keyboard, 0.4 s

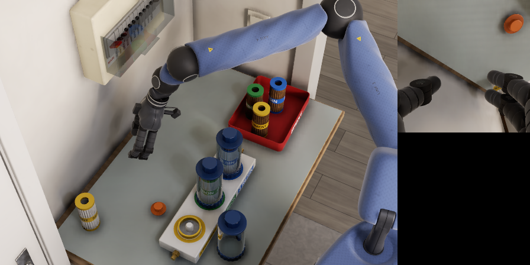R -204 1415 1127, -38 92 -6, 13 -2 -99, 66, tips 0 -45 176, 15 44 178, -15 43 178. Camera 2472, -1 77 63, 100 1 0

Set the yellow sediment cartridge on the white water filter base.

> a69 f9 s65
